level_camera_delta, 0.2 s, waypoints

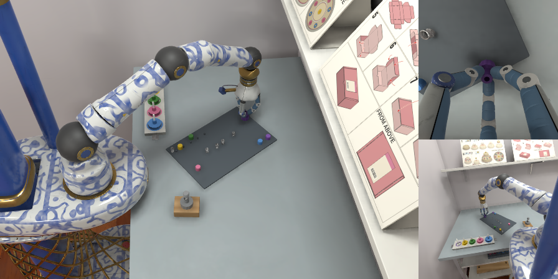R 136 1180 1148, 0 100 0, 40 0 92, 10, tips 0 -15 147, 10 6 147, -11 7 147. Base. Camera 1220, 0 76 65, 100 0 0

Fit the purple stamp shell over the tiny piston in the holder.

R498498500500500500490t500512494i486491490m513491492 B500500500
